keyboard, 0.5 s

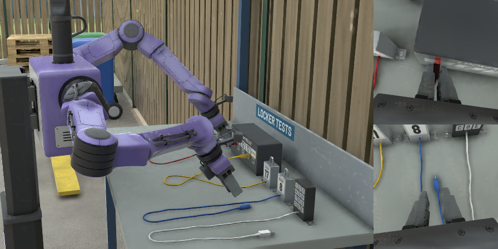R 133 557 1344, 51 84 19, 35 0 -94, 27. L 159 569 1836, 52 84 13, 25 -1 -97, 11. Base. Camera 1506, 0 27 96, 100 0 0

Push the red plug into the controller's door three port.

R> d23 f38 w9 L> a8 s2 j1 x11
